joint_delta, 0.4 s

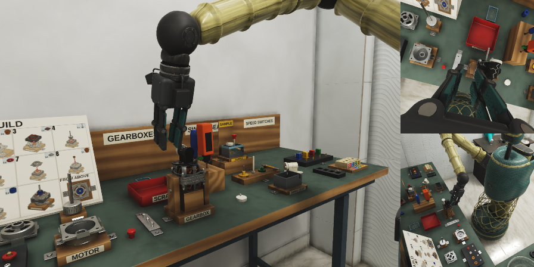R joints 134 24 62 118 104 68 95, 641 14 221, 31 -6 -95, -19 -98 0, 26. Torso joints 509. Base. Camera 156 366 315, 72 -68 -14, -69 -72 -3

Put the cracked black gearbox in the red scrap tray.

R564510424636237493691544 B500500500
